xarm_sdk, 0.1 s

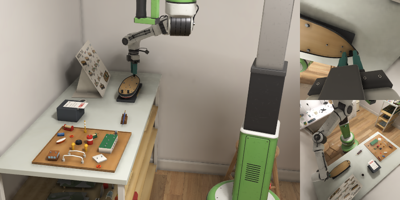R 772 -477 937, 0 0 -100, 69 -72 0, 20. Base. Camera -148 1606 1692, 33 -86 -39, -93 -37 2
arm.set_servo_cartesian([772.0, -477.4, 937.1, 179.9, 0.2, 43.7])
arm.set_gripper_position(182)
base.move(0.0, 0.0, 0.0)

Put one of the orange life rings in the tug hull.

arm.set_servo_cartesian([771.5, -448.7, 944.9, 180.0, 0.2, 43.0])
arm.set_gripper_position(282)
